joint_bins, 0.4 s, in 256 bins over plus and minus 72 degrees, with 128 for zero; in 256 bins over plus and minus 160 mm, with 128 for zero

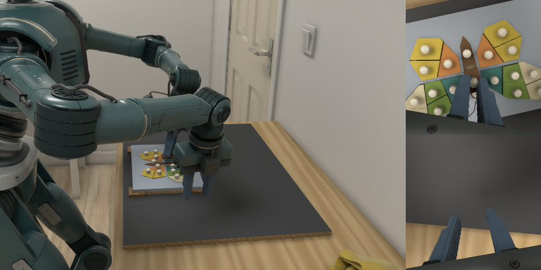R joints 86 68 -94 109 -83 78 -68, 406 -281 105, -7 20 -98, 95 32 0, 36. L joints 76 15 -90 96 -93 95 -122, 369 16 70, -20 9 -98, 41 91 0, 11. Torso joints 384. Base. Camera 281 -1110 571, 15 92 -37, 99 -14 4

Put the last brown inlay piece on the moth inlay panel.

128 128 128 128 128 128 128 82 128 127 127 128 128 129 127 0 128 128 128 128
